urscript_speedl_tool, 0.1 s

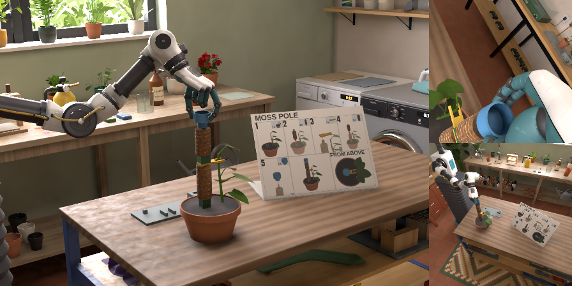R -44 408 1712, 1 100 -1, 94 -1 -33, 41, tips 15 18 124, 25 74 125, 6 75 126, -10 41 56, -22 42 51. Base. Camera 1636, -1 28 96, 100 2 0

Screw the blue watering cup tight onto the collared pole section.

speedl(in_tool([0.000, 0.000, 0.000, -0.01, 0.00, 1.67]), a=5)
rq_move(185)
set_thumb([0.000, 0.000, 0.000])
set_index([0.000, 0.000, 0.000])
set_middle([0.000, 0.000, 0.000])
set_ring([0.000, 0.000, 0.000])
set_little([0.000, 0.000, 0.000])
set_base([0.000, 0.000, 0.00])
